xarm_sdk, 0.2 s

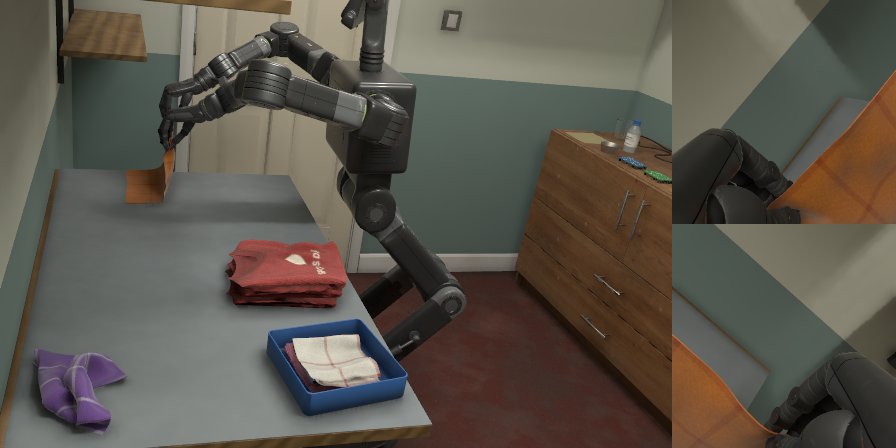R 522 -269 164, 29 6 -96, 94 18 30, 0, tips 15 42 125, 23 51 126, 3 49 126, -12 47 121, -28 49 109. L 523 -39 163, 31 -1 -95, -90 33 -29, 0, tips 14 -44 125, 23 -54 127, 4 -52 126, -12 -47 121, -27 -49 109. Base. Camera 583 1817 784, -26 -88 -40, -97 23 13
right.set_servo_cartesian([521.9, -268.8, 163.8, 162.8, -0.2, 101.1])
right.set_gripper_position(0)
right.move_thumb(14.5, 41.7, 125.0)
right.move_index(22.6, 51.2, 125.8)
right.move_middle(3.0, 48.6, 125.8)
right.move_ring(-12.3, 46.8, 121.1)
right.move_little(-27.5, 49.1, 109.2)
left.set_servo_cartesian([522.9, -39.2, 162.5, -162.9, 5.1, -108.5])
left.set_gripper_position(0)
left.move_thumb(14.3, -44.5, 124.5)
left.move_index(22.6, -54.2, 126.6)
left.move_middle(4.0, -51.5, 125.9)
left.move_ring(-12.4, -47.0, 121.4)
left.move_little(-27.5, -49.0, 108.9)
base.move(0.0, 0.0, 0.0)

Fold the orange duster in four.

right.set_servo_cartesian([501.1, -269.1, 143.4, 164.3, -0.1, 101.6])
right.set_gripper_position(2)
right.move_thumb(17.6, 64.4, 115.6)
right.move_index(19.9, 37.9, 120.1)
right.move_middle(4.4, 41.7, 121.9)
right.move_ring(-12.3, 47.2, 121.1)
right.move_little(-27.5, 49.9, 109.2)
left.set_servo_cartesian([501.1, -39.7, 143.3, -164.4, 4.6, -109.6])
left.move_thumb(16.9, -64.9, 115.9)
left.move_index(19.9, -39.3, 121.1)
left.move_middle(4.9, -44.6, 122.3)
left.move_ring(-12.4, -46.9, 121.1)
left.move_little(-27.4, -49.4, 108.8)
